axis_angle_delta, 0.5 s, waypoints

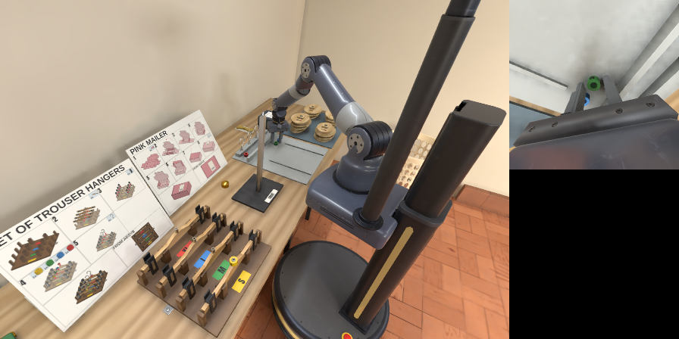R 604 -199 31, 1 0 -100, 49 87 0, 35. Base. Camera -172 795 776, 55 -58 -60, -71 -70 4

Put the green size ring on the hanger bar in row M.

position: 0.0 0.0 -0.7; rotation: -0.31 -0.95 0.05 0.1
